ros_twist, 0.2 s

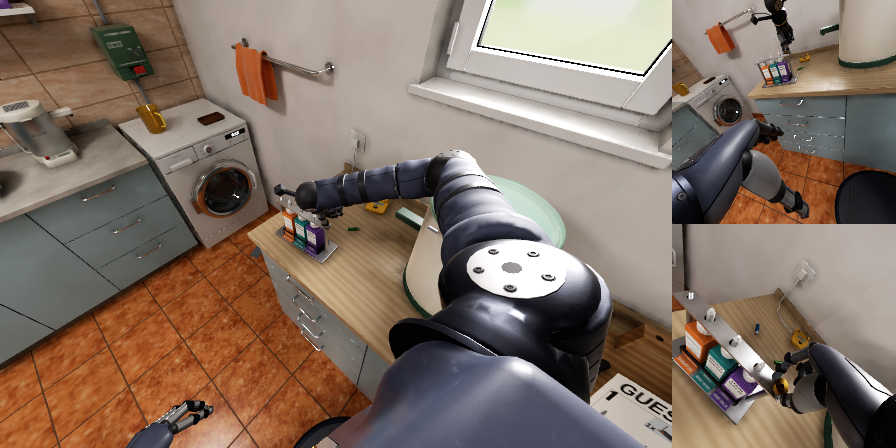R 542 -426 174, 0 0 -100, 38 -92 0, 2, tips 1 35 124, 28 58 124, 7 45 69, -10 42 62, -21 41 56. L 303 120 146, -18 -29 -94, -66 74 -10, 96, tips 15 12 123, 21 -106 124, 4 -106 125, -13 -107 122, -28 -104 102. Base. Head -44 47. Camera 107 -55 777, 49 -47 -73, -69 -72 0

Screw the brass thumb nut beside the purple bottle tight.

right_twist: {linear: {x: 0.000, y: 0.000, z: 0.000}, angular: {x: 0.00, y: 0.00, z: 0.00}}
right_gripper: {position: 0.000}
right_thumb: {thumb_x: 0.016, thumb_y: -0.008, thumb_z: 0.001}
right_index: {index_x: -0.005, index_y: 0.005, index_z: 0.002}
right_middle: {middle_x: 0.000, middle_y: 0.000, middle_z: 0.000}
right_ring: {ring_x: 0.000, ring_y: 0.000, ring_z: 0.000}
right_little: {little_x: 0.000, little_y: 0.000, little_z: 0.000}
left_twist: {linear: {x: 0.000, y: 0.000, z: 0.000}, angular: {x: 0.00, y: 0.00, z: 0.00}}
left_gripper: {position: 0.096}
left_thumb: {thumb_x: 0.000, thumb_y: 0.000, thumb_z: 0.000}
left_index: {index_x: 0.000, index_y: 0.000, index_z: 0.000}
left_middle: {middle_x: 0.000, middle_y: 0.000, middle_z: 0.000}
left_ring: {ring_x: 0.000, ring_y: 0.000, ring_z: 0.000}
left_little: {little_x: 0.000, little_y: 0.000, little_z: 0.000}
cmd_vel: {linear: {x: 0.000, y: 0.000}, angular: {z: 0.00}}
head: {pan: 0.00, tilt: 0.00}
